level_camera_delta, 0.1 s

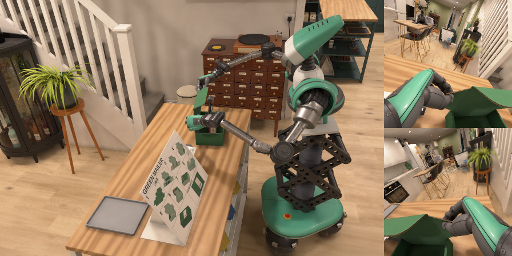R -4 886 1752, -28 57 -77, -94 0 34, 0, tips 15 39 125, 21 52 126, 4 54 125, -13 54 122, -28 50 109. L -50 887 1426, -5 58 82, 100 0 6, 0, tips 16 -38 124, 20 -52 125, 5 -53 125, -13 -49 122, -27 -49 109. Base. Camera 1884, -4 55 84, 100 6 0

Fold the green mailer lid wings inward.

R507502497499518499500t501513496i499493497m500498499r501498499l500500500 L507501501500482499500t501490497i500503499m500503498r501501500l500500500
